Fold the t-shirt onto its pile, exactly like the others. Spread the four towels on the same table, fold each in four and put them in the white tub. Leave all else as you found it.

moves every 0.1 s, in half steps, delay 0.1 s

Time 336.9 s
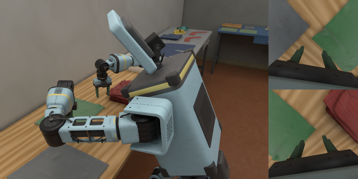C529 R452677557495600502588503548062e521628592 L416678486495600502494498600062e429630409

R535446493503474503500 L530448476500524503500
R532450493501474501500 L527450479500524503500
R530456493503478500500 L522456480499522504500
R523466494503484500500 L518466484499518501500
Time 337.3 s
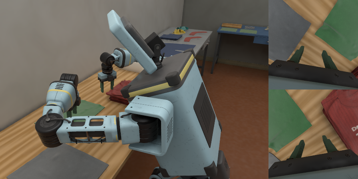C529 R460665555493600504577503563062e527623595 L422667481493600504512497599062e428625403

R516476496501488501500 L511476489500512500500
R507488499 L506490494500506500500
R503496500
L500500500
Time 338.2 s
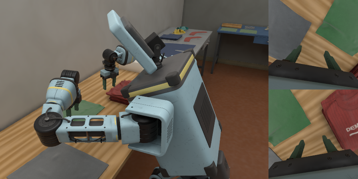C529 R463661555492600504573503569062e529620596 L423663479493600503516498599082e428623401

L472512517500470497500
L468518519500466497500
L468526519500464497500
L468528519501464499500
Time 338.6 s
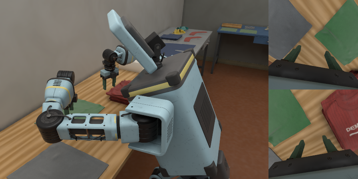C529 R463661555492600504573503569062e529620596 L417666483495600501492498600082e428623406

L469532520501464499500
R500500500 L469538520501462496500
L470542519501464496500
L470544519501464499500
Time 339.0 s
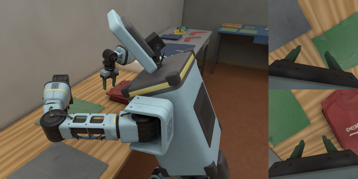C529 R463661555492600504573503569062e529620596 L410674488497600500464499593082e429627412

L472546517500462497500
L473548516500464497500
L472548517501464499500e506516528
L473552516501464499500e506516528
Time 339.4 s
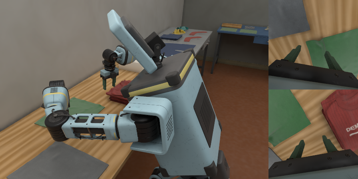C529 R463661555492600504573503569062e529620596 L404684492499600500439500579082e430632418

L476554516501464499500
L477558514500466500500
L479558513500472500500
L486548509500478500500
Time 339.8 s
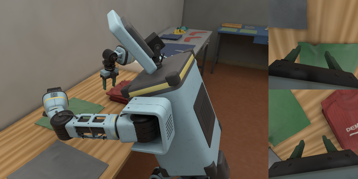C529 R463661555492600504573503569062e529621596 L398697495501600500420501561082e432637425

L492536506501484501500
L494518503
L499506501
hold
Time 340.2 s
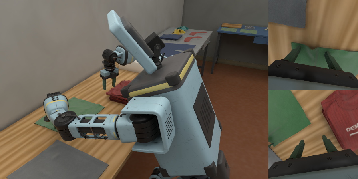C529 R463661555492600504573503569062e529621596 L397703496500600500415500553082e434640429

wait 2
L500502500
hold
L500502500
L500502500
hold
L500502500
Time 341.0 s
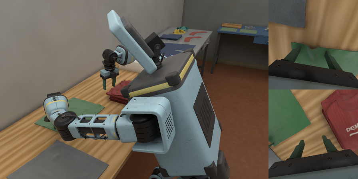C529 R463661555492600504573503569062e529621596 L397704496500600500415500553082e434641429

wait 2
L501502499500500500522
L508502494
L515502490
L511502491
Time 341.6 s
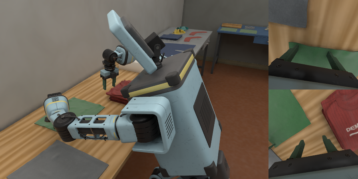C529 R463661555492600504573503569062e529621596 L398704495500600500415500553103e434641428

hold
hold
hold
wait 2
L500482500
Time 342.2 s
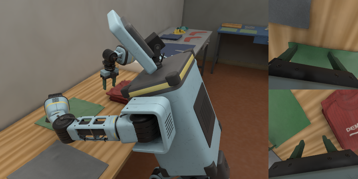C529 R463661555492600504573503569062e529621596 L399704494500600500415500553103e433641426

R497496500499498499500 L501462499499500501500
R497494500 L501446499499508501500
R500492500500498500500 L506442494499518501500
R503490500500496500500 L513438484500526503500
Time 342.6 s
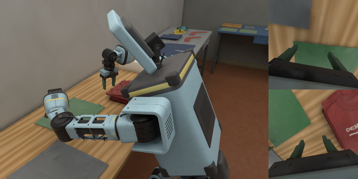C529 R462660555492600504572503569062e528620596 L399695494500600500418500557104e432638425

R504488499501494501500 L521438476500534503500
R504486496 L528442466500536503500e487470448
R506484497500496500500 L537446460501536501500
R506484497500494500500 L539448457501536501500
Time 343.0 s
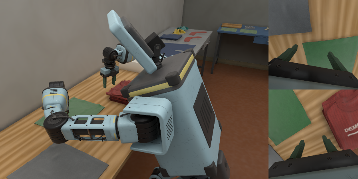C529 R463657554491600504570503572062e529619596 L404682488497600501435497576104e430632416

R506484497501494501500 L539450457500536503500
R506484497501494501500 L537450463499538501500
R506484497503494500500 L535452467497538503500
R507484496503494500500 L534454471499536504500
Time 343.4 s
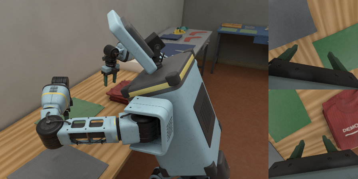C529 R464654554491599505566503575062e529618596 L413670479495600502459496591104e428628404

R508484494500492500500 L530454473499536504500
R508484494500492500500 L530456473497536503500e501472473
R507484493501492501500 L531458474497536503500
R508484491501492501500 L530458476499538504500e503470475
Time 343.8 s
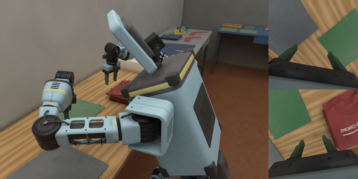C529 R466650552490599505562502579062e530616596 L419660473492600503486496599104e428623397

R510484490501492501500e503486500 L530460476499536504500e504460473
R510482490501492501500 L530460476497536506500e505462475
R510482490503492500500 L530462479499536504500e506476480
R508486489503492500500 L527468481497532503500e504484484
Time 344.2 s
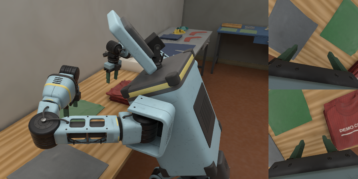C529 R468646550488599506557502582062e530613596 L426651468488599505515497599104e429615390

R507488490500492500500 L521472484497528503500e506476483
R507490493 L517478489500524503500e507472484
R506492494501498501500 L514486491499516501500e506476489
L507494496499508501500
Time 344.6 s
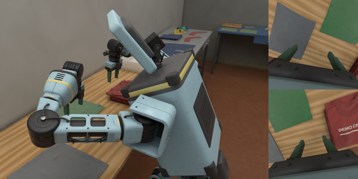C529 R470644548488599506553501585062e530612596 L431645464487599506535498594104e431610386

R500498500500498500500
hold
hold
L500500500
hold
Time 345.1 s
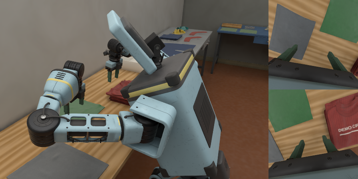C529 R470643548488599506552501586062e530612596 L431645464487599506537499593104e431609386

B500498500
B500496500
B499495500
B499494500
B499493499
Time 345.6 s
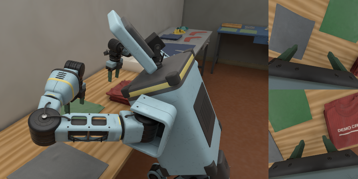C529 R471643549488599506552501586062e530612597 L432645465487599506537499593104e432609387

B499491499
B499490500
B499489500
B499487499
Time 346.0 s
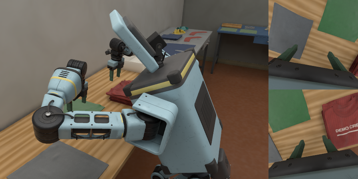C529 R473643553488599506552501585062e532612601 L434645469487599506537499593104e433609391

B498486499
B498485500
B498484500
B498482499
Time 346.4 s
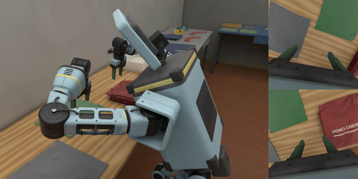C529 R476643558488599506552501585062e536612606 L437645474487599506537499593104e436609396

B498481499
B498480499
R500500500 B498479499
B497478499
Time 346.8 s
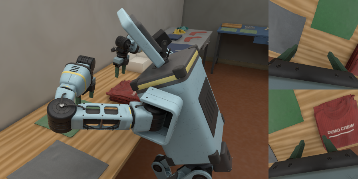C529 R481643566488599506552501585062e540612613 L441645482487599506537499593104e440609404

B497476499
B497475499
B497474499
B497473499
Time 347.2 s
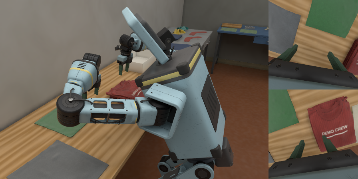C529 R486643575488599506553501585062e546612622 L447645491487599506538499593104e446609413

B497473499
B497472499
B497470499
B497469499
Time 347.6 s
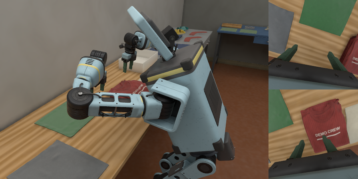C529 R493643585488599506553501585062e553612633 L453645502487599506538499593104e452609424

B496468498
B496468498
B496467499
B496466499
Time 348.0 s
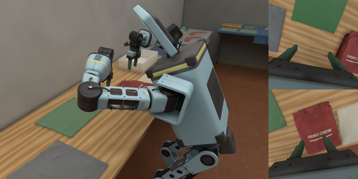C529 R501643598488599506553501585062e561612645 L460645515487599506538499592104e459609437

B496466499
B496465498
B496464498
B496463499
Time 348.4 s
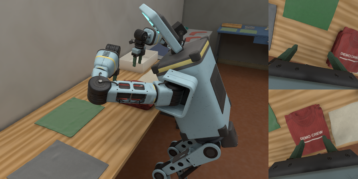C529 R509643612488599506554501584062e569612659 L468645529487599506539499592104e466609451

B496463499
B496463498
B496462498
B496461499
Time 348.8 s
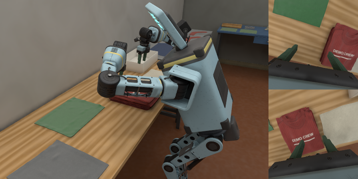C529 R518643626488599506554501584062e579612673 L477645544487599506539499592104e475609465

B496461499
B495461498
B495461498
B496460498
